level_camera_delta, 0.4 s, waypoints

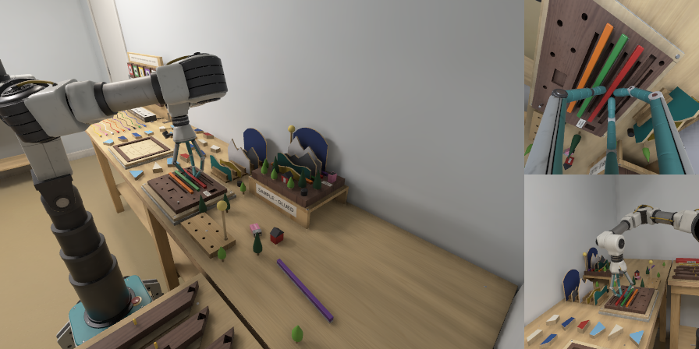R -277 505 915, 11 99 -13, 75 0 66, 15, tips 0 -19 198, 8 6 197, -11 6 197. Base. Camera 554, -1 48 88, 100 2 0

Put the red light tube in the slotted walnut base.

R502483496501502500516t500493502i513505503m494504502 B500500500
